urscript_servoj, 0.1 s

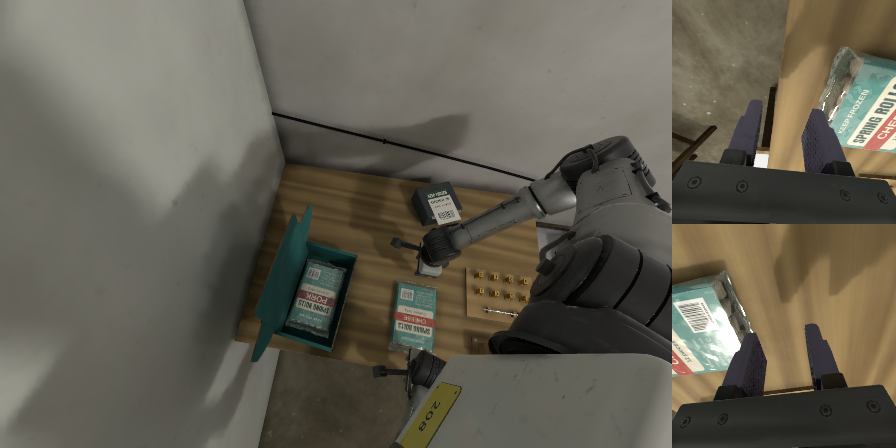R joints -6 68 -61 108 30 -46 28, 167 -399 62, 0 0 -100, 49 -87 0, 40. L joints -14 -6 -76 84 -15 -86 106, 26 -149 62, 0 0 -100, 49 -87 0, 40. Torso joints 611. Base. Head -49 66. Camera 199 -45 917, 27 -31 -91, -75 -66 0
servoj([-0.1000, 1.1846, -1.0719, 1.8871, 0.5155, -0.7952, 0.4825]) # right
rq_move(147) # right
servoj([-0.2432, -0.1024, -1.3218, 1.4586, -0.2596, -1.5004, 1.8466]) # left
rq_move(145) # left
set_torso([0.611])
set_base([0.000, 0.000, 0.0000])
set_head([-0.8508, 1.1512])

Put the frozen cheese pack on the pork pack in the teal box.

servoj([-0.0969, 1.1619, -1.0762, 1.8548, 0.5130, -0.7859, 0.4722]) # right
servoj([-0.1974, -0.0938, -1.3669, 1.4284, -0.2103, -1.4840, 1.8954]) # left
set_base([0.000, 0.000, 0.0002])
